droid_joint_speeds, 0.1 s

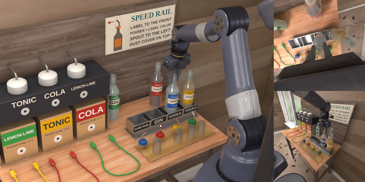R joints 29 36 79 1 59 -12, 507 -239 214, 9 -3 -100, -29 -96 1, 27. Torso joints 520. Base. Camera -289 1112 1125, 50 -68 -53, -79 -61 5

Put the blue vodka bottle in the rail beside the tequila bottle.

[0.00, 0.03, 0.02, 0.00, -0.05, 0.00, 1.00, 0.000, 0.000, 0.000, 0.00]
